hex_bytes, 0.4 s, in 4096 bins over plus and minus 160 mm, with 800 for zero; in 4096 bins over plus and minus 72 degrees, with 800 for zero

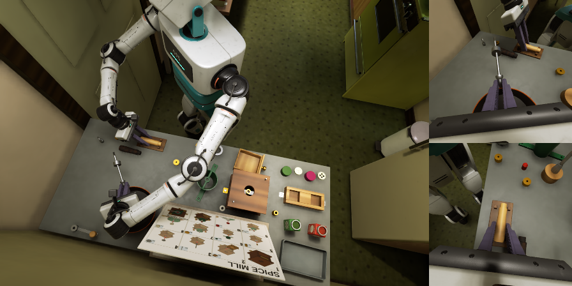R -279 1022 415, 42 90 -9, -22 0 -97, 27. L -334 953 177, -25 74 62, 93 0 37, 11. Base. Camera 1866, 5 93 37, 100 -5 0

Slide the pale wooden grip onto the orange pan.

81D7FF7B9800800800FFF800800800800800800FF8800800800
